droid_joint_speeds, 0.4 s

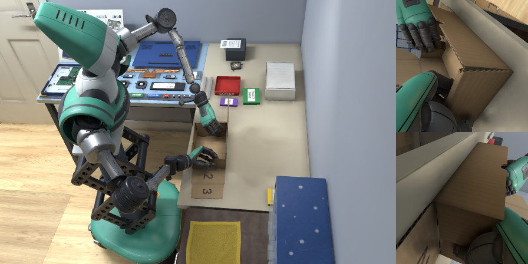R joints 69 56 -115 118 -40 -36 38, 450 -99 838, 87 -7 -49, 7 100 -2, 0, tips 15 42 123, 24 54 126, 4 53 125, -14 52 122, -28 49 109. L joints 106 41 -144 109 -17 -8 56, 468 109 831, 56 2 -83, 7 99 7, 20, tips 16 -33 123, 21 -70 125, 4 -67 125, -12 -66 121, -27 -66 109. Torso joints 301. Base. Camera 505 -1159 2170, -7 68 -73, 100 1 -9

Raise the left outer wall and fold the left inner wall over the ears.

[0.00, 0.00, 0.00, 0.00, 0.00, 0.00, 0.00, 1.00, 0.000, 0.000, 0.000, -0.005, -0.035, -0.020, 0.000, 0.000, 0.000, 0.000, 0.000, 0.000, 0.000, 0.000, 0.000, 0.03, -0.05, -0.04, -0.01, 0.04, -0.02, 0.00, 0.95, 0.001, -0.012, -0.005, 0.000, 0.006, -0.002, 0.001, 0.005, -0.001, 0.000, 0.005, 0.000, 0.000, 0.000, 0.000, 0.000, 0.000, 0.000, 0.000]
